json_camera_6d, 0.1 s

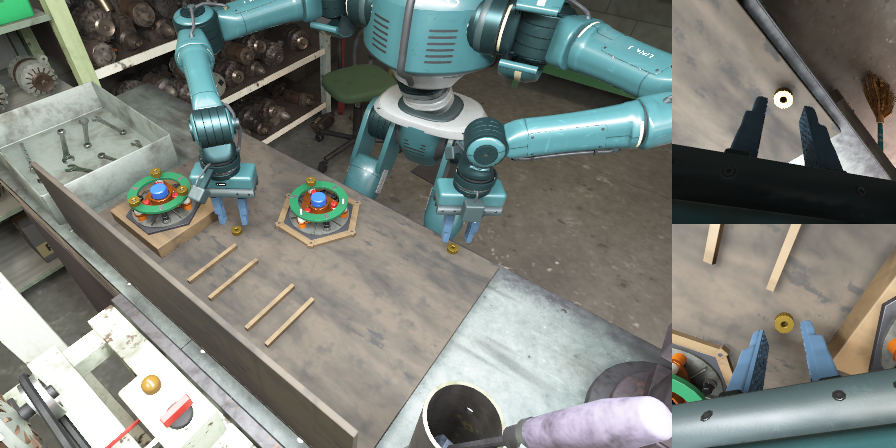R -203 -13 843, -1 70 71, -100 -3 2, 33. L 230 21 807, 0 71 71, 100 2 -2, 33. Base. Camera 650, 0 -70 -71
{"right": {"position": [-0.203, -0.013, 0.843], "rotation": [-0.031, 0.714, -0.700, -0.999, -0.027, 0.017], "gripper": 0.033}, "left": {"position": [0.230, 0.021, 0.807], "rotation": [0.027, -0.706, 0.707, 1.000, 0.020, -0.017], "gripper": 0.033}, "base": [0.000, 0.000, 0.000]}

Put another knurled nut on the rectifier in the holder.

{"right": {"position": [-0.203, -0.012, 0.844], "rotation": [-0.031, 0.714, -0.700, -0.999, -0.027, 0.017], "gripper": 0.033}, "left": {"position": [0.230, 0.021, 0.807], "rotation": [0.027, -0.706, 0.707, 1.000, 0.021, -0.017], "gripper": 0.033}, "base": [0.000, 0.000, 0.000]}
